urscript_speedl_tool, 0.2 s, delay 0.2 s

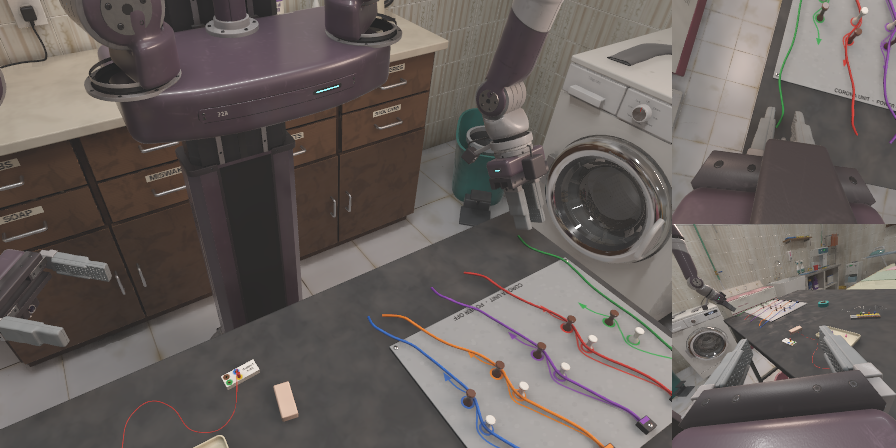R -327 481 400, 99 7 -16, -16 2 -99, 94. L 347 559 657, 31 84 -44, -83 0 -56, 26. Base. Camera 1475, 0 66 75, 100 0 0

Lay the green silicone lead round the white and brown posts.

speedl(in_tool([-0.001, 0.001, -0.001, 0.00, 0.00, 0.00]), a=5) # right
rq_move(0) # right
speedl(in_tool([0.003, -0.002, 0.104, 0.03, 0.00, -0.05]), a=5) # left
rq_move(183) # left
set_base([0.000, 0.000, 0.00])
